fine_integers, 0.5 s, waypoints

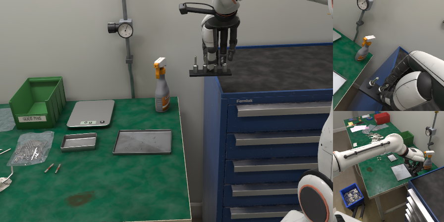R 567 -270 308, 3 -2 -100, 70 -72 3, 0, tips 23 56 176, 29 76 178, 5 79 177, -18 78 173, -40 75 155. Camera -73 575 713, 62 -62 -47, -72 -69 -4
56697,-26972,30785,28838,11737,339,43,2330,5560,17605,2935,7589,17832,533,7876,17698,-1811,7765,17278,-3953,7468,15514

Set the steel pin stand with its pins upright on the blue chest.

53149,-38409,29140,28782,11646,283,0,2381,7330,16986,2868,6431,17397,564,7606,17600,-1780,7514,17185,-3946,7465,15515
